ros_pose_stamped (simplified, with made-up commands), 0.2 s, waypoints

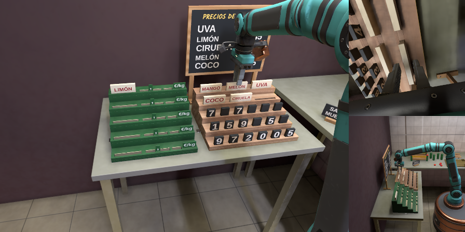R 732 232 120, 0 0 -100, 91 42 0, 26. Camera -169 280 526, 80 20 -57, 25 -97 2
pose: {position: {x: 0.7323, y: 0.2321, z: 0.1203}, orientation: {x: -0.538, y: -0.843, z: -0.001, w: 0.001}}
gripper: {position: 0.0257}

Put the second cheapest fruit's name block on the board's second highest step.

pose: {position: {x: 0.7323, y: 0.2317, z: 0.1013}, orientation: {x: -0.534, y: -0.845, z: 0.003, w: -0.001}}
